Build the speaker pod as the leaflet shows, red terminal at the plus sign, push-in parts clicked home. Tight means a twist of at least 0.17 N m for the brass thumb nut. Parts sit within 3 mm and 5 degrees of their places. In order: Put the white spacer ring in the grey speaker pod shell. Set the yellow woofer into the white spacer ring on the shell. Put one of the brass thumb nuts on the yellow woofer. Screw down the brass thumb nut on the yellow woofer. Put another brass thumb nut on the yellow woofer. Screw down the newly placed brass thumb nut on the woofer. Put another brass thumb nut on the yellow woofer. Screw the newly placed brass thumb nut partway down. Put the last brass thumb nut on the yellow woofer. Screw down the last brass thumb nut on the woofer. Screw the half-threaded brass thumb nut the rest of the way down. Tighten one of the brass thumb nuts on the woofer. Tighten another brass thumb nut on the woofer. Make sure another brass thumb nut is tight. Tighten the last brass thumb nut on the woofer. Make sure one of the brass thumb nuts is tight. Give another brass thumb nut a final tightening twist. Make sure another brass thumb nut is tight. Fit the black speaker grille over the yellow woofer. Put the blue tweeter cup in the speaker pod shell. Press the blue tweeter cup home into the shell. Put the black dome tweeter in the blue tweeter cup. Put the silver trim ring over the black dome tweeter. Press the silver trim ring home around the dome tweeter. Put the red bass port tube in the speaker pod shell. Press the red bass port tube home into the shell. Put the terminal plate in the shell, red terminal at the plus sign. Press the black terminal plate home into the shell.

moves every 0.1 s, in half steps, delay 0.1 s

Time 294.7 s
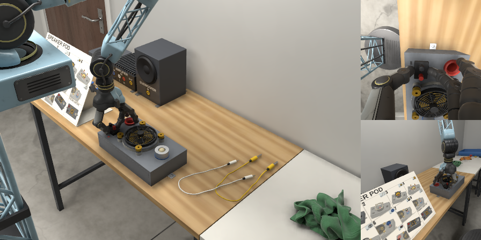C536 R433726556503600503572496569030t500473676i530595676m500526678r470594676e490557546

R500506500
hold
hold
hold
R500502500t500506499m500488497
R500504500t500501500m500499500
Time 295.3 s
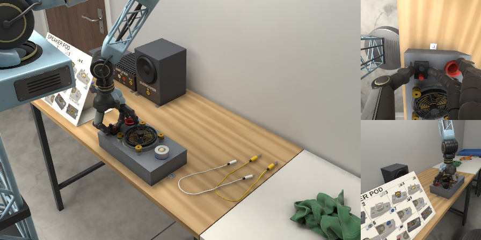C536 R433727556503600503572496569030t500473675i530595676m500527678r470594676e490558546

Rt500499500m500501500
R500502500
R500494500t500498500m500499499
R500486500500500500500t500497500m500500499e500482496
R502478501499500502500t500494500i500502499m500504499r500502499e496474494
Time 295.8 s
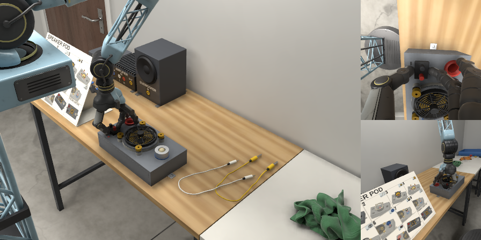C536 R433726556503600503572496569035t500471675i530595676m500529678r470594676e489556546

R502478501t500506499i500529482m500489497r500529481e492470498
R502486501497500501500t500524492i500524486m500464486r500524486e492480503
R500498500t500539482i500511494m500445469r500511493e496494504
Rt500496502i500509492m500509504r500510492e503502499
Rt500490505m500521510
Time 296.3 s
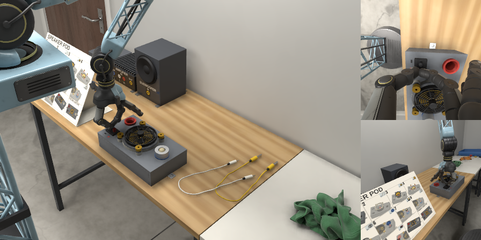C536 R433723556502600502572497569000t500486671i530617664m500504669r470616664e488553546

Rt500493505m500516509
Rt500500502m500502503
Rt500503501
Rt500504500m500496500
Rm500497499
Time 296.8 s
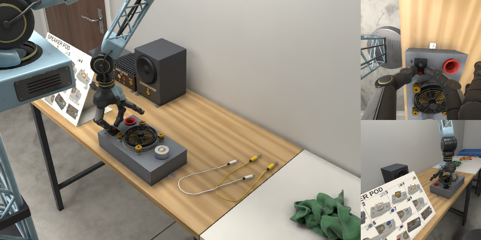C536 R433723556502600502572497569014t500480676i530624657m500517678r470624657e489553545

Rt500518492i500496504m500473487r500496504
Rt500501500i500501500m500499500r500501500
Rt500504499i500500501m500496499r500499500
R500506500t500509497i500494505m500489496r500495504
R500512500t500497501i500500499m500505502r500501499
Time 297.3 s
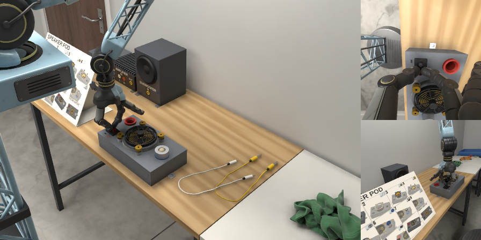C536 R433724556502600502572497569000t500487674i530622659m500507675r470620661e489553546

R500518500t500496502i500502498m500507503r500503497
R501520498r500507494
R501522498
R502528501t500496503m500503502
R504534502t500494504m500503502
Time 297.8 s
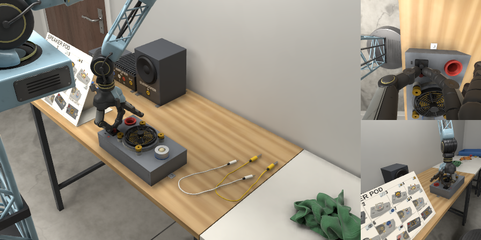C536 R433726556502600501572498569001t500488673i530625657m500513676r470624658e489555546

R504538502t500493505m500503503
R504540502t500491505
Rt500490506
Rt500489506m500503504
Rt500488507
Rt500487507m500503505
R504536502t500486507m500504505
